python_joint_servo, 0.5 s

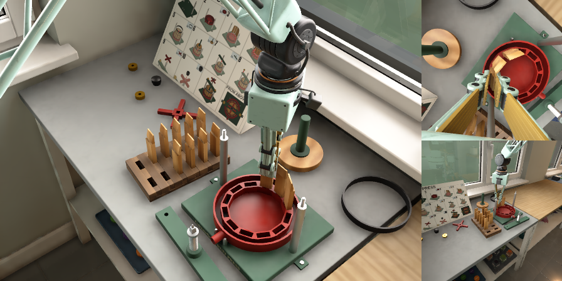R joints -5 47 94 0 38 66, 863 68 116, 0 0 -100, -88 -48 0, 10. Torso joints 158. Base. Camera 319 -409 906, 44 55 -71, 78 -63 -1
arm.servo_j([-0.082, 0.824, 1.646, -0.003, 0.670, 1.152])
arm.gripper.move(0.010)
torso.move(0.158)
base.move(0.000, 0.000, 0.000)

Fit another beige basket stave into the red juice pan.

arm.servo_j([-0.082, 0.810, 1.644, -0.003, 0.686, 1.152])
arm.gripper.move(0.025)
